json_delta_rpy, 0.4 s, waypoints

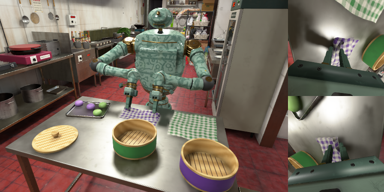R 473 -117 28, 47 -3 -88, -88 4 -47, 22. L 478 59 28, 46 -2 -89, 89 -4 46, 22. Base. Camera 1389 233 554, -88 -24 -42, -26 96 1

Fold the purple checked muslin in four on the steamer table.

{"right": {"position": {"x": -13.5, "y": 0.5, "z": -0.9}, "rotation": {"roll": 0.0, "pitch": 0.3, "yaw": 0.0}}, "left": {"position": {"x": -13.0, "y": 0.4, "z": -1.3}, "rotation": {"roll": 0.1, "pitch": 0.2, "yaw": 0.0}}, "base": {"forward": 0.2, "left": 0.3, "turn_left": 0.0}}
